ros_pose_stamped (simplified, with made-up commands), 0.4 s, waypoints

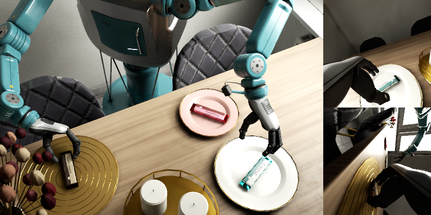R 660 56 21, 51 49 -70, -61 78 11, 44, tips 15 18 124, 21 76 125, 4 77 125. L 456 576 117, 34 -7 -94, -37 -93 -6, 65, tips 15 -7 124, 21 -86 125, 4 -87 125. Camera 1037 537 984, -55 -23 -80, -39 92 0
right_pose: {position: {x: 0.6604, y: 0.0563, z: 0.0211}, orientation: {x: -0.280, y: 0.879, z: 0.171, w: 0.346}}
right_gripper: {position: 0.0436}
right_thumb: {thumb_x: 0.0152, thumb_y: 0.0181, thumb_z: 0.1241}
right_index: {index_x: 0.0207, index_y: 0.0762, index_z: 0.1255}
right_middle: {middle_x: 0.0041, middle_y: 0.0772, middle_z: 0.1253}
left_pose: {position: {x: 0.4558, y: 0.5764, z: 0.1167}, orientation: {x: 0.966, y: -0.188, z: 0.176, w: 0.002}}
left_gripper: {position: 0.0648}
left_thumb: {thumb_x: 0.0148, thumb_y: -0.0067, thumb_z: 0.1244}
left_index: {index_x: 0.0210, index_y: -0.0864, index_z: 0.1252}
left_middle: {middle_x: 0.0041, middle_y: -0.0866, middle_z: 0.1251}

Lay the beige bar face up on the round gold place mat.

right_pose: {position: {x: 0.6552, y: 0.0532, z: 0.0531}, orientation: {x: -0.280, y: 0.879, z: 0.171, w: 0.346}}
right_gripper: {position: 0.0642}
right_thumb: {thumb_x: 0.0153, thumb_y: 0.0071, thumb_z: 0.1241}
right_index: {index_x: 0.0207, index_y: 0.0862, index_z: 0.1255}
right_middle: {middle_x: 0.0041, middle_y: 0.0862, middle_z: 0.1253}
left_pose: {position: {x: 0.4558, y: 0.5765, z: 0.1167}, orientation: {x: 0.966, y: -0.188, z: 0.176, w: 0.002}}
left_gripper: {position: 0.0650}
left_thumb: {thumb_x: 0.0149, thumb_y: -0.0063, thumb_z: 0.1243}
left_index: {index_x: 0.0210, index_y: -0.0866, index_z: 0.1252}
left_middle: {middle_x: 0.0041, middle_y: -0.0868, middle_z: 0.1252}
